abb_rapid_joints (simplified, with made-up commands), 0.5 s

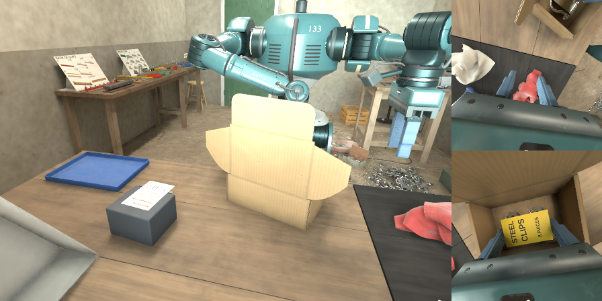R joints 88 4 -109 94 63 -78 110, 463 32 102, 40 -9 -91, -23 -97 -1, 89. L joints 86 44 -77 80 85 -99 -48, 543 276 236, 1 1 -100, -99 -11 -1, 44. Torso joints 412. Base. Camera 1124 121 442, -86 -32 -40, -35 94 1
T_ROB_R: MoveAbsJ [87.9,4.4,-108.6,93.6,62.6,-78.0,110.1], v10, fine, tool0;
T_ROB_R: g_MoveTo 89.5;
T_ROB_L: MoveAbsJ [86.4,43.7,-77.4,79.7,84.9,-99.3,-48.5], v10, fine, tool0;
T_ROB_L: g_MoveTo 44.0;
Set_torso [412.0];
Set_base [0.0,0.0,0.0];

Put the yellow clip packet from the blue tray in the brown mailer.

T_ROB_R: MoveAbsJ [81.5,2.2,-113.0,87.5,57.1,-72.7,111.0], v150, fine, tool0;
T_ROB_R: g_MoveTo 101.5;
